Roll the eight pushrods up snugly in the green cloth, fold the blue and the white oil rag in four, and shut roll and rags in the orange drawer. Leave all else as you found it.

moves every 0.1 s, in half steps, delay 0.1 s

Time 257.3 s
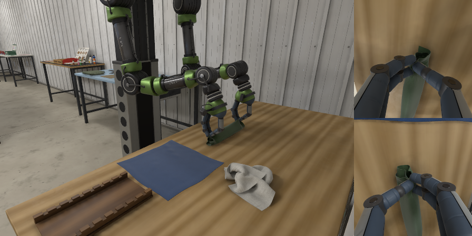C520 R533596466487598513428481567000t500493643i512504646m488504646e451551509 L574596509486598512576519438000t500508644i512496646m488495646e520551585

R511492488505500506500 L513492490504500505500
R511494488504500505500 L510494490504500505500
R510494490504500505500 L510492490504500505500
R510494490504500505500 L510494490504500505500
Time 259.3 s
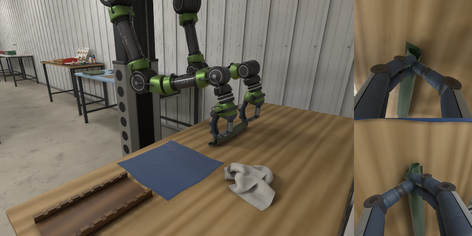C520 R539596460481596518430474566000t500493643i512504646m488504646e462548502 L580595503480597516575526439000t500508644i512496646m488495646e528548574

R510504490 L510504490
R510506490 L510506490
R510506490 L510506490
R510508490 L510508490
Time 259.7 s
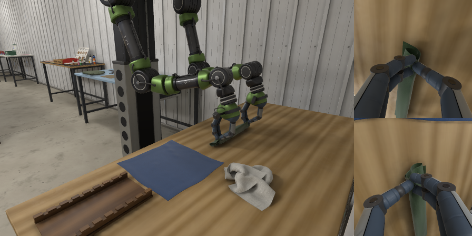C520 R542597458481596518430474566000t500493643i512504646m488504646e464547501 L582596501480597516575526439000t500508644i512496646m488495646e529548573

R510508490 L510508490
R510508490 L509508492
R509508492 L509508492
R509508492 L509508492
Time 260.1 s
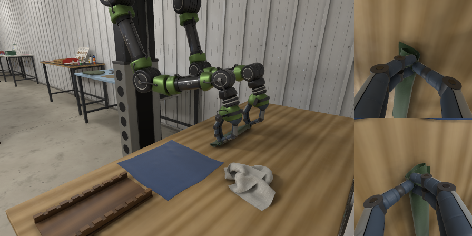C520 R543598456481596518430474566000t500493643i512504646m488504646e466546500 L584598500480597516575526439000t500508644i512496646m488495646e531547571

R509508492 L509508492
R509508492 L509508492
R509510492 L509510492
R508510493 L508510493
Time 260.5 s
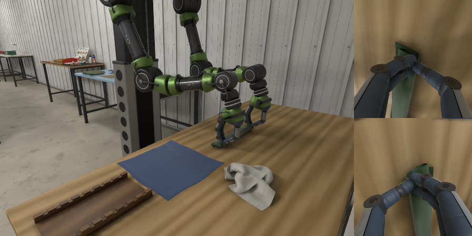C520 R545600455481596518430474566000t500493643i512504646m488504646e468545498 L586600498480597516575526439000t500508644i512496646m488495646e532546569

R506510495 L508510493
R505510494 L506508495
R505508494 L506508495
R505508494 L506508495
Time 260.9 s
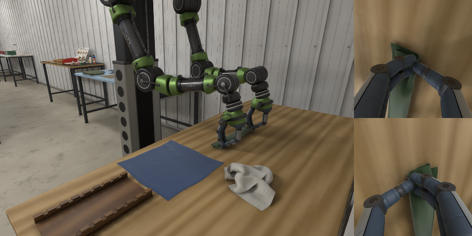C520 R546602453481596518430474566000t500493643i512504646m488504646e469545498 L587601497480597516575526439000t500508644i512496646m488495646e533546568

R504506495 L505508496
R502504497
R501502498 L500502500
hold
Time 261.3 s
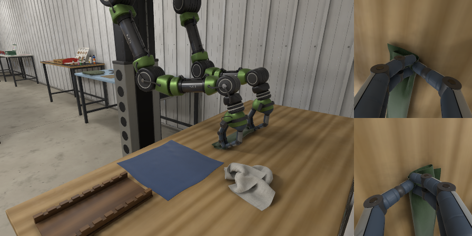C520 R547603452481596518430474566000t500493643i512504646m488504646e470544497 L588603496480597516575526439000t500508644i512496646m488495646e534545567

hold
hold
R499496502497500498500t500515492i500486492m500485492 L500496500498500496500t500483490i500515491m500514492
R500492500495500494500t500496500i500507499m500506499 L500492500496500495500t500503499i500494499m500494499
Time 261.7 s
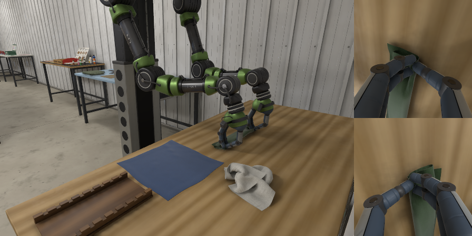C520 R547603452481597518430474566000t500492643i512504646m488504646e470544497 L588603496480597516575526439000t500508644i512496646m488495646e534545567

R499488502493500492500t500472503i500524501m500524501 L500488500493500492500t500527502i500476501m500471501
R499486502493500492500t500466503i500539500m500532501 L499486502493500492500t500536503i500462501m500464501
R499484502493500492500t500467502i500535501m500530501 L499484502493500492500t500533502i500464501m500467501
R500486500493500492500t500483500i500522499m500523499 L497484500494500491500t500518500i500478499m500482499
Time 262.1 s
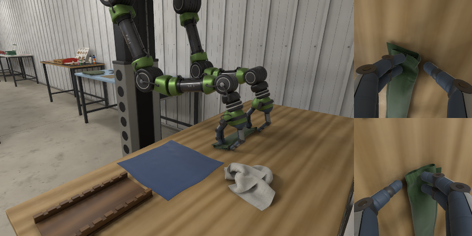C520 R547601452485598514429479567043t500467646i512529647m488526647e468545498 L588601496484598513576521438046t500533646i512471648m488469647e533546569

R500486500493500492500m500512499 L498486499494500491500t500506499i500491499
R500486500493500492500i500502500 L498488499493500492500
R499490502495500494500 L500490500495500494500
R499494502
